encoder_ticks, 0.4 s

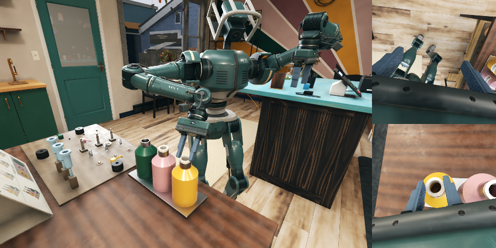R joints 87 62 -99 116 44 -87 -79, 500 -349 989, 49 -43 -76, -66 -75 0, 34. L joints 128 38 -102 104 -58 95 -88, 401 142 1194, 0 0 -100, 47 -88 0, 110. Torso joints 436. Base. Camera 984 -482 1307, -89 25 -38, 26 97 2
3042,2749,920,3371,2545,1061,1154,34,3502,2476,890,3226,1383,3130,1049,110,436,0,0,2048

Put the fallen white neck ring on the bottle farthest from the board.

3042,2749,920,3372,2545,1061,1154,48,3502,2476,890,3226,1383,3130,1048,110,436,0,0,2048
